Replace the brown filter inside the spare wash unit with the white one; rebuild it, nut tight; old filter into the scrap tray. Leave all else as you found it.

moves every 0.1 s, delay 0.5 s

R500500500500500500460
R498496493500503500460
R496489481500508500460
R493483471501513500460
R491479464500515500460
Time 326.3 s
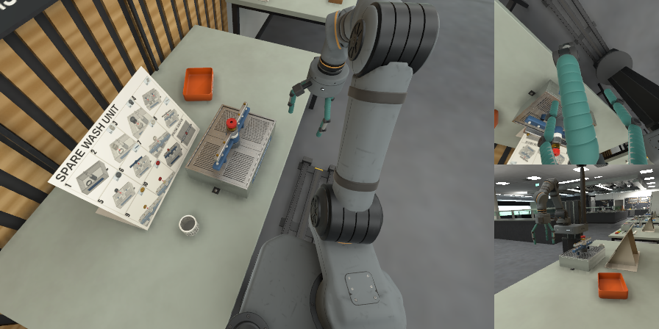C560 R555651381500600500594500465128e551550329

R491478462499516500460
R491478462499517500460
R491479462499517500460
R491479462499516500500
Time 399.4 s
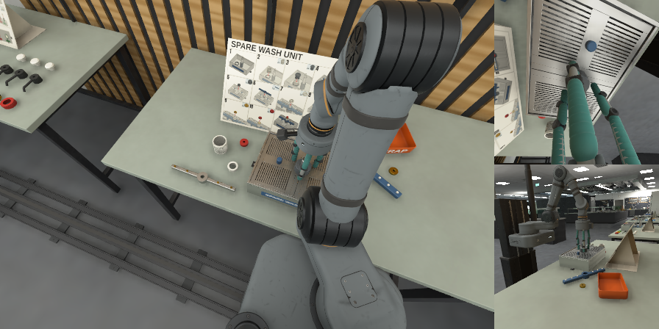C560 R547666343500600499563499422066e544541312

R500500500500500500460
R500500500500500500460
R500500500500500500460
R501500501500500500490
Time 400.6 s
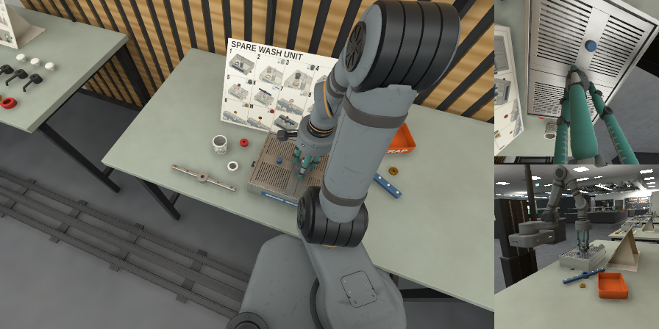C560 R547665343500600499563500422046e544541311

R502457500500500499500
R502457498e497498477
R510466495
R524482490
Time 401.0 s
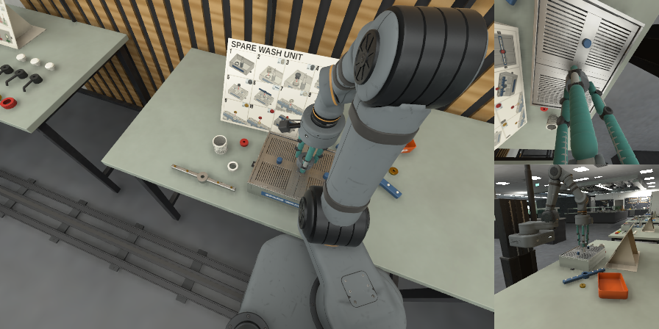C560 R547651343499600500563500422046e543537298

R536499487
R542513484
R542523484
R541528484
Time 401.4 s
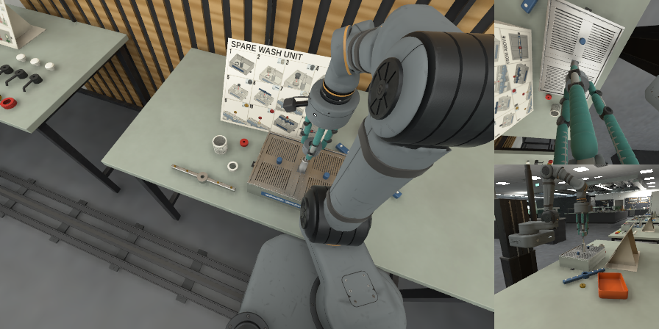C560 R549631342500600501563500423046e543536287

R539529485
R538531485
R537533486
R536534486
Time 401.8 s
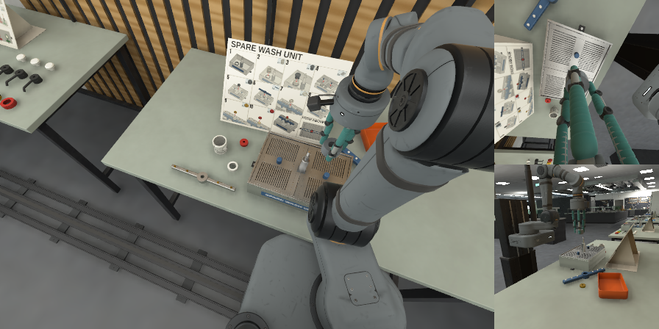C560 R563634337499600500563500422046e549536286

R535536487
R534537487e535509528
R532538488e535515529
R529539489e537521525
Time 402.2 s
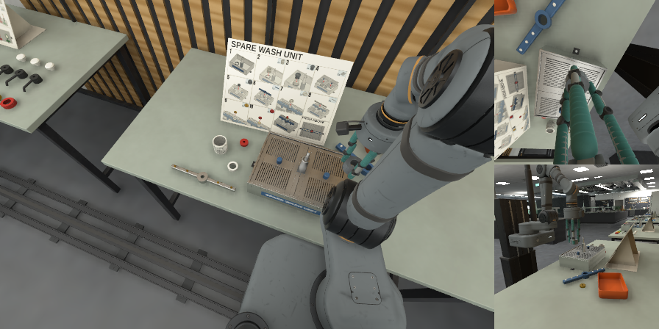C560 R580647330499600500563500422046e560536292

R524539491e535525520
R517536494e529526516
R510529497e518522511
R504519499e510516507
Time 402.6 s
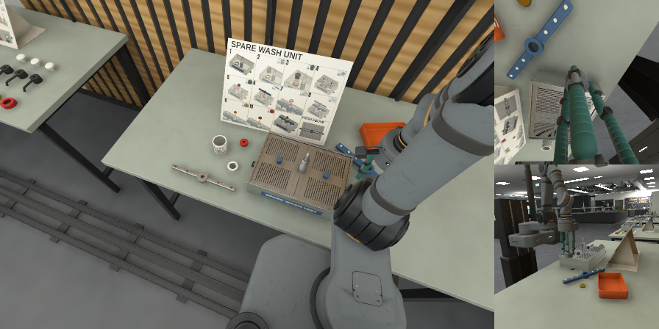C560 R595664325498600500563501422046e576541304

R501510500e504508504
Re499503501
hold
hold
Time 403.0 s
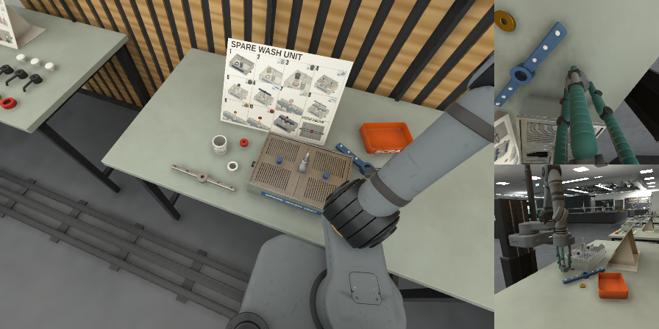C560 R604682321499600500563501422046e590551311

hold
R500502501500500500520
R500501501
hold
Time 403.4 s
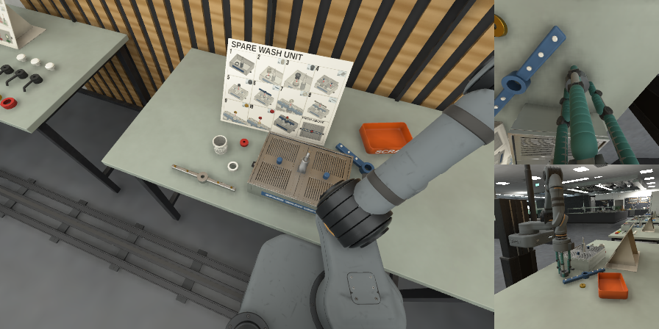C560 R605684321500600500563500422046e591553312

hold
hold
hold
R500492500e490495495
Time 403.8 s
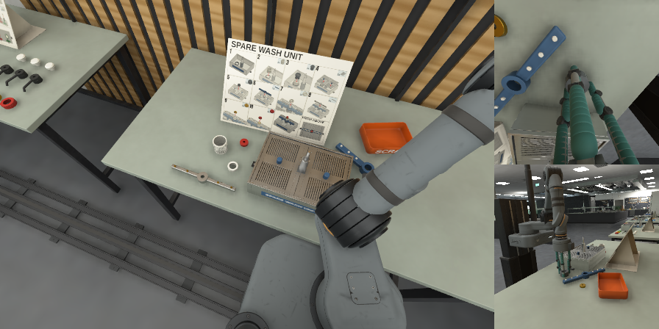C560 R605684321499600500563500422049e591553312

R500478500
R493465502
R484459505
R475458509
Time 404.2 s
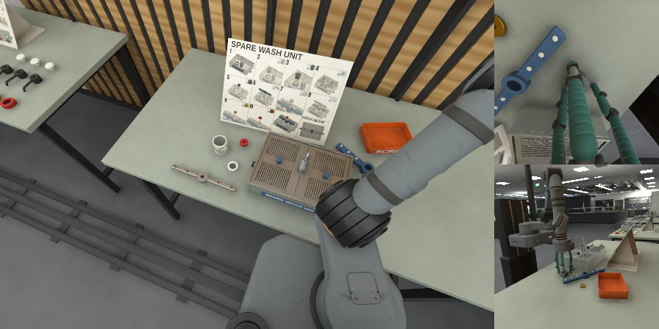C560 R605684321500600500563500422066e591553312

R468460512
R464462514
R463464514
R461466515
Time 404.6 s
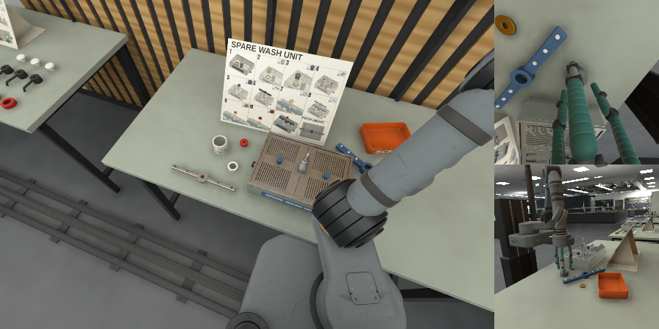C560 R603673322500600500563500422066e578545306

R459469515
R457471516
R456472517
R455476517
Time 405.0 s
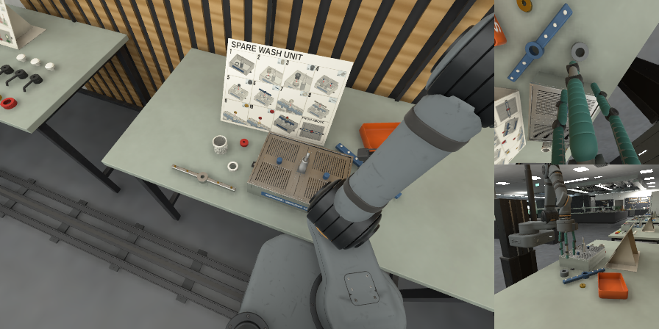C560 R588654328501600500563500422066e557538298

R453479518
R451485519
R449492520
R451503519
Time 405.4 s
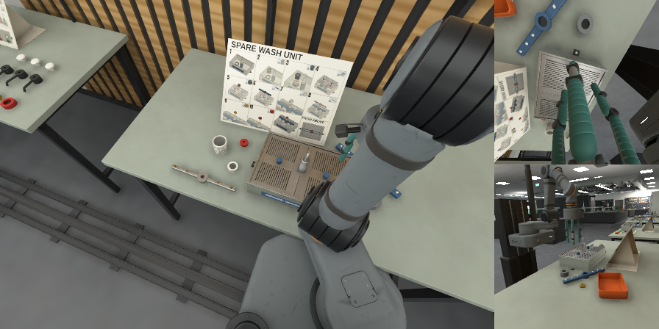C560 R570641334501600500563500422066e543536291

R455516517
R461529515
R470540512
R480547508
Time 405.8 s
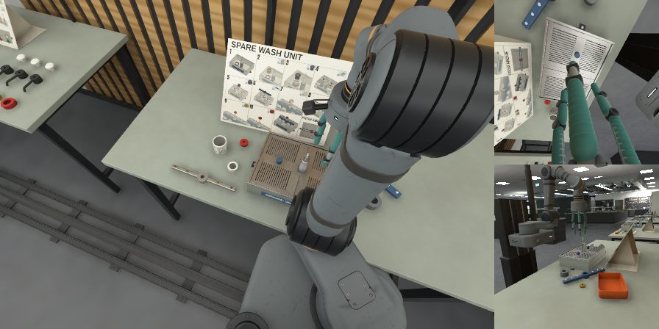C560 R551634341501600500563499422066e535536290

R488550505
R494545503
R498536501
R500522500
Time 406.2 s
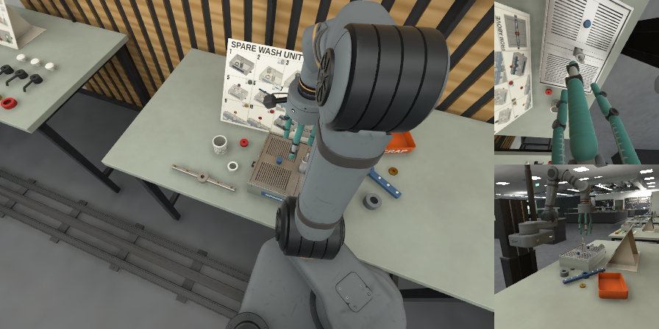C560 R532645349501600499563499422066e530539300

hold
hold
R501500500
hold
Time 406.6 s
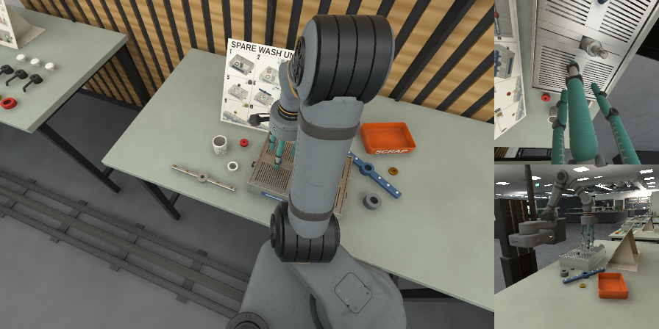C560 R528663350500600499563499422066e528545313

R500500500500500500460
R500500500500500500460
R500500500500500500460
R500500500500500500460
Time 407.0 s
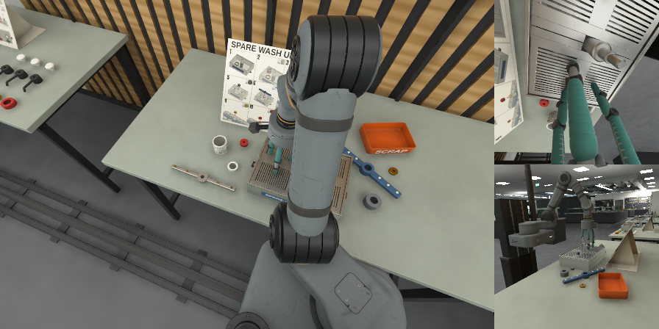C560 R528666350500600500563500422066e528546314

R500500500500500500460
R500500500500500500460
R500500500500500500465
hold
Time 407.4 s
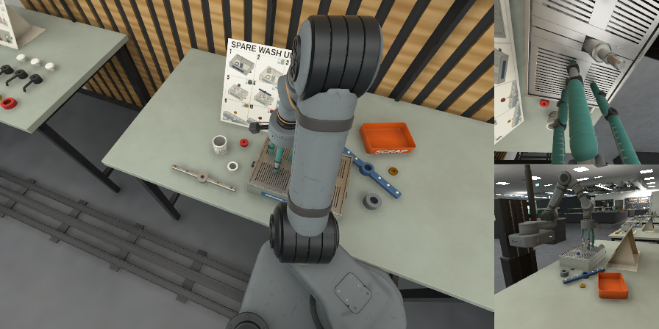C560 R529666350500600500563500422056e528546314

hold
hold
hold
hold
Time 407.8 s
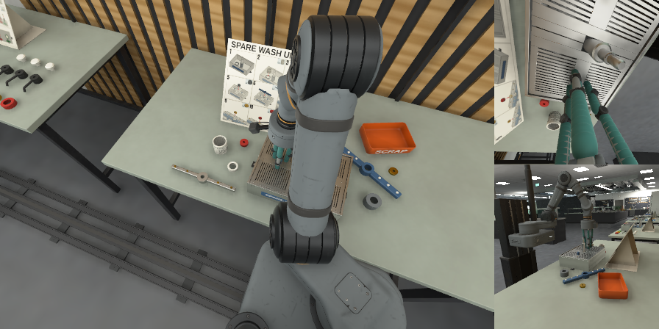C560 R528666350500600500563500422018e528546314

R500494500
R500484500
R495479502
R485480505
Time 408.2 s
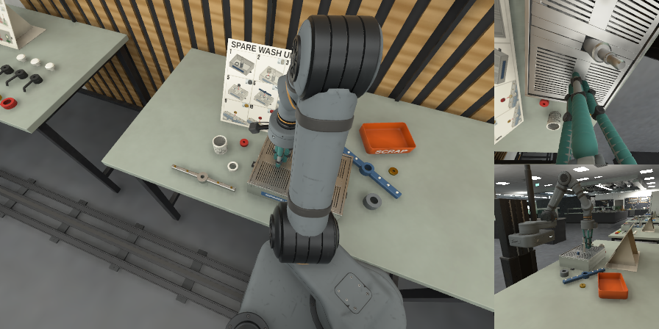C560 R528666350500600500563500422017e528546314

R474479510
R465472514
R470466511
R484463505e493496484
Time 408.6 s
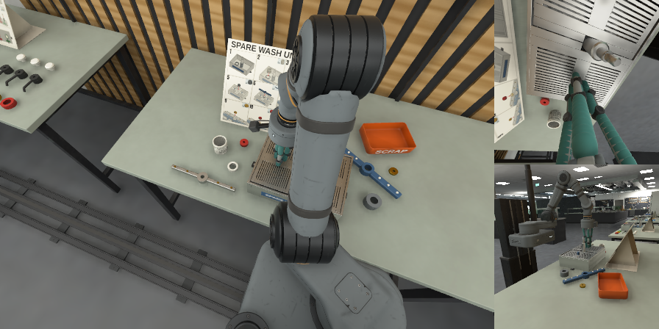C560 R528662350500600500563500422017e527543310

R505465498
R527472489
R543480484
R550487481
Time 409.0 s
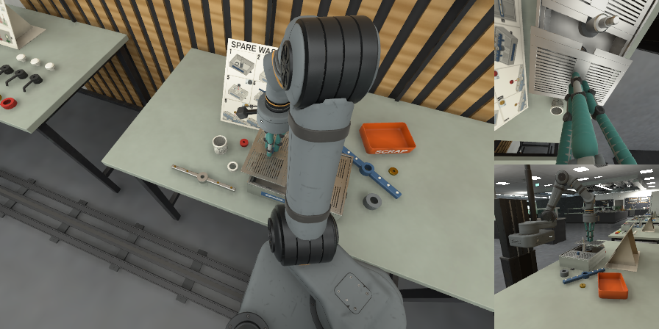C560 R516649355501600499563499422017e522542307

R551493481
R551496481
R552499480
R552501480
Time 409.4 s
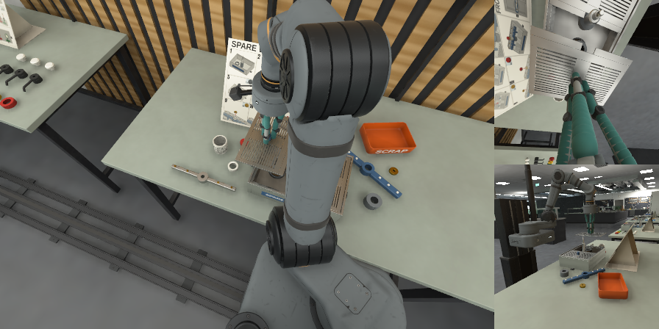C560 R522637353500600500563501423017e527538297

R552502480
R551503480
R551505480
R550506480
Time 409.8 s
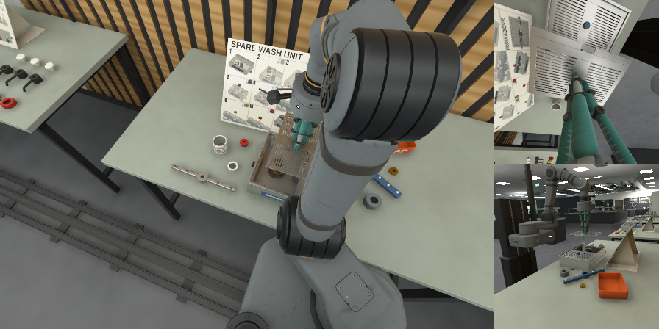C560 R546634343499600500563501423017e535536290

R551507480
R551509480
R550510481
R549511481
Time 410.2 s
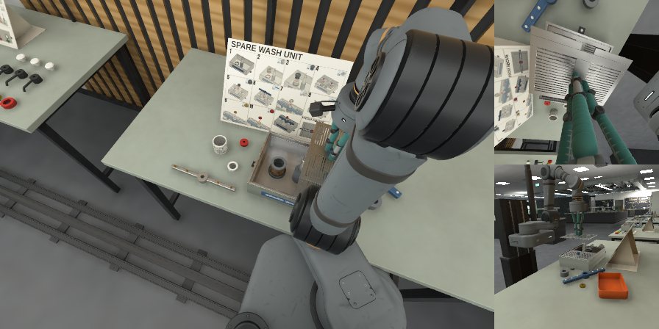C560 R565635336499600500563501423017e543536289

R549512481
R549513481
R548515481
R547517482
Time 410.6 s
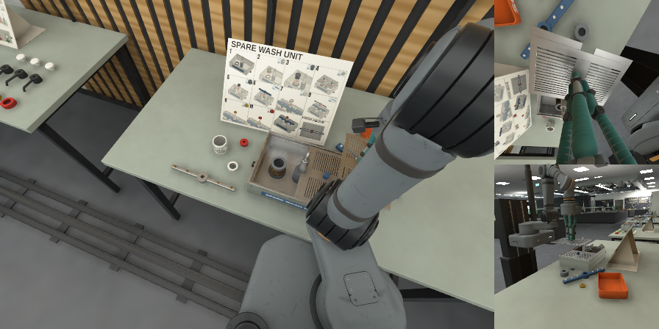C560 R590640327499600500563501423017e554536291

R547519482
R546522483
R544525484
R542528485
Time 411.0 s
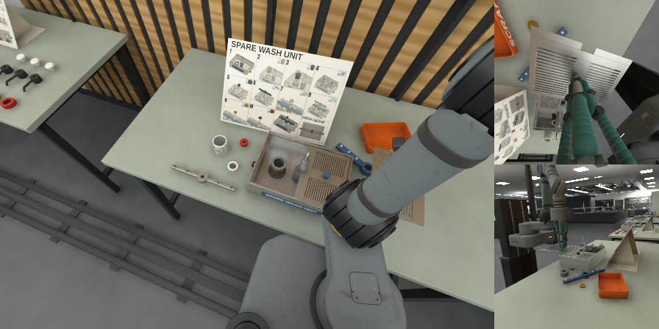C560 R609645319499600500563501423017e571537294

R538533486
R533539488e541525502
R524541492
R513540495
